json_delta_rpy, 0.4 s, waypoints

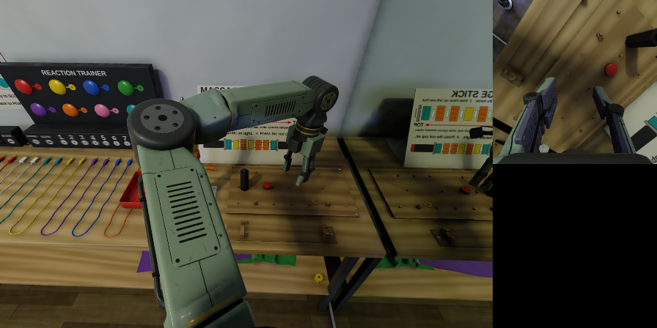R 763 -25 139, -3 7 -100, 65 76 4, 52. Base. Head 11 42. Camera 238 17 623, 73 15 -67, 20 -98 0

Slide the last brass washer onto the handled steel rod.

{"arm": {"position": {"x": 26.6, "y": -64.9, "z": -48.6}, "rotation": {"roll": -3.0, "pitch": -1.4, "yaw": 27.4}}, "base": {"forward": -0.1, "left": 0.0, "turn_left": 0.0}, "head": {"pan": -0.1, "tilt": 0.0}}
